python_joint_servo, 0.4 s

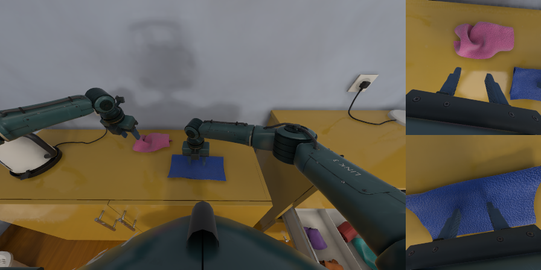R joints 73 3 -95 66 76 -78 68, 489 28 269, 0 0 -100, -6 -100 0, 54. L joints 87 56 -94 93 79 -71 29, 544 314 390, 26 0 -97, -16 -99 -4, 50. Torso joints 427. Base. Head 0 43. Camera 112 0 798, 73 0 -68, 0 -100 0
right.servo_j([1.273, 0.059, -1.663, 1.150, 1.335, -1.354, 1.189])
right.gripper.move(0.054)
left.servo_j([1.515, 0.982, -1.646, 1.617, 1.371, -1.240, 0.507])
left.gripper.move(0.050)
torso.move(0.427)
base.move(0.000, 0.000, 0.000)
head.move(-0.001, 0.752)

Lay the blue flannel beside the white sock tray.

right.servo_j([1.266, 0.055, -1.666, 1.142, 1.328, -1.346, 1.187])
head.move(0.000, 0.752)
